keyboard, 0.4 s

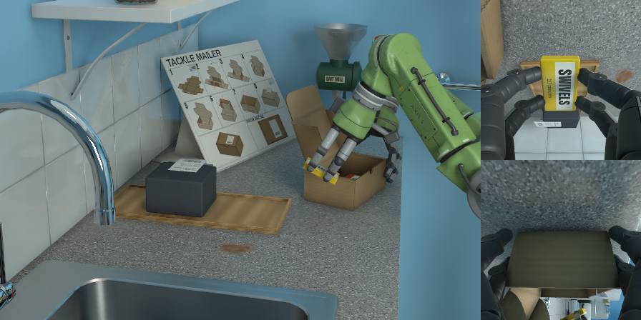R 292 499 1524, -33 84 -44, 82 3 -56, 104, tips 19 -60 147, 18 60 147, -18 63 146, -18 -62 146. L 165 415 1277, -46 88 12, -27 -1 -96, 34, tips 18 24 146, 18 -27 146, -18 -26 146, -18 25 146. Base. Camera 532, 0 30 95, 100 -1 0

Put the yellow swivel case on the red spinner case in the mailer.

L> d60 f2 w69 k3 e5 l6 x15
